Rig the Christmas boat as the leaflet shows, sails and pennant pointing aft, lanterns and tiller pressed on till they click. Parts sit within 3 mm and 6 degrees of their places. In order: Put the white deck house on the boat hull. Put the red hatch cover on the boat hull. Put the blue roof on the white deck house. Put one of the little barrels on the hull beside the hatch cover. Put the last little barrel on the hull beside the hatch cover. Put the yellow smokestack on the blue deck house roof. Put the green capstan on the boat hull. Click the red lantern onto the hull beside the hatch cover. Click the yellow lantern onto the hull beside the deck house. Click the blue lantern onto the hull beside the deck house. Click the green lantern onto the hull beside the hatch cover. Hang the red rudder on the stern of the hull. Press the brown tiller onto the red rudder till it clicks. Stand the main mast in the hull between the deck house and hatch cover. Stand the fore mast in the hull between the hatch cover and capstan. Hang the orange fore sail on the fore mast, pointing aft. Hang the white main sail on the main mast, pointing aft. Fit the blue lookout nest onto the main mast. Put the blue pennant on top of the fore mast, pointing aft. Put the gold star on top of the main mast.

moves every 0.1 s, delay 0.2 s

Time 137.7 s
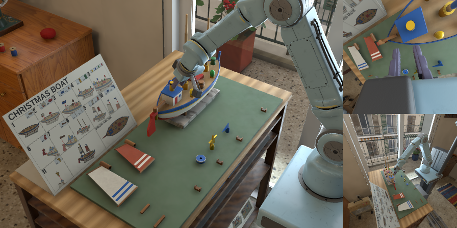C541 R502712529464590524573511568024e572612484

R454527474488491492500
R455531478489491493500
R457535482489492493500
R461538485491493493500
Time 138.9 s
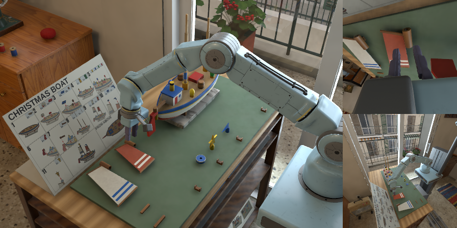C541 R464750507488598482557522579024e537656497

hold
R501506501
R501512502500500499500
R500515501
R499514500
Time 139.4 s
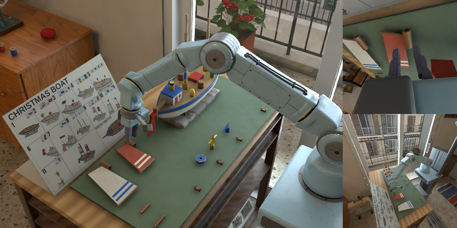C541 R465751507488598482557522579024e537657497

R501511501
R501507502
R501503501
hold
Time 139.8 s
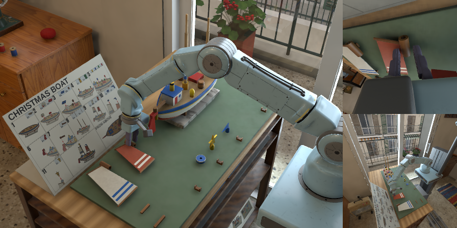C541 R465757508488598482557521579024e535661498

hold
R500500500500500500483
hold
hold
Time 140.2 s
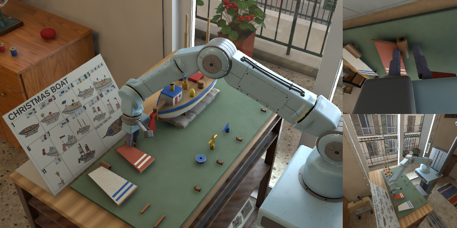C541 R465758508488598482557521579024e535661498

hold
hold
hold
R500487500
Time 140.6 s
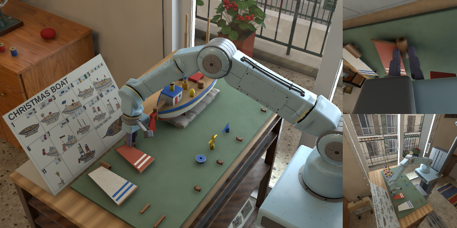C541 R465758508488598482557521579015e535661498

R501472500501500501500
R504456501504499503500
R508447502508498505500
R518444502511498507500
